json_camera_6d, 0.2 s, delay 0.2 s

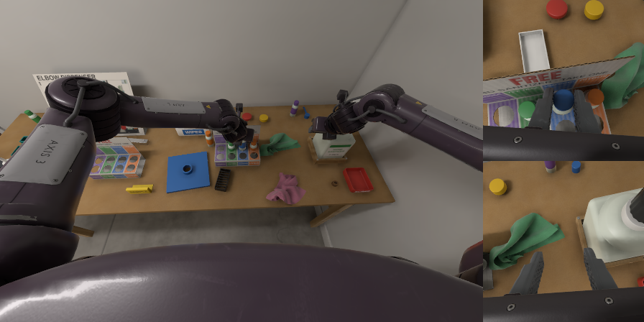R 299 -117 675, 4 -1 100, 100 8 -4, 50. L 4 -110 758, 13 -6 99, 98 18 -12, 24. Base. Head 0 57. Camera 720, 0 -54 -84
{"right": {"position": [0.299, -0.117, 0.675], "rotation": [0.076, -0.997, -0.015, 0.996, 0.077, -0.041], "gripper": 0.050}, "left": {"position": [0.004, -0.110, 0.758], "rotation": [0.175, -0.981, -0.082, 0.976, 0.184, -0.119], "gripper": 0.024}, "base": [0.000, 0.000, 0.000], "head": [0.001, 1.001]}

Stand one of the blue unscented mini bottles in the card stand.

{"right": {"position": [0.299, -0.117, 0.675], "rotation": [0.076, -0.997, -0.015, 0.996, 0.077, -0.041], "gripper": 0.050}, "left": {"position": [0.004, -0.107, 0.763], "rotation": [0.175, -0.981, -0.082, 0.975, 0.184, -0.120], "gripper": 0.019}, "base": [0.000, 0.000, 0.000], "head": [0.000, 1.001]}
